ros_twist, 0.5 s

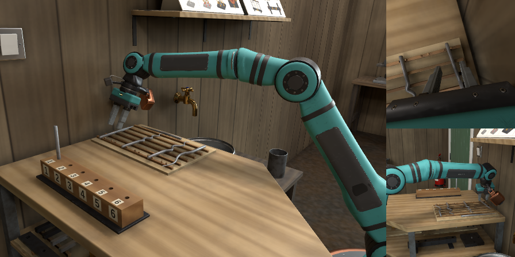R 1008 -4 910, 24 36 -90, 91 -40 9, 40. Base. Camera 409 942 1282, 29 -90 -33, -95 -32 4

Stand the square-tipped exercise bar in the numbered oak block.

twist: {linear: {x: 0.004, y: -0.003, z: -0.055}, angular: {x: 0.01, y: 0.02, z: 0.02}}
gripper: {position: 0.040}
cmd_vel: {linear: {x: 0.000, y: 0.000}, angular: {z: 0.000}}
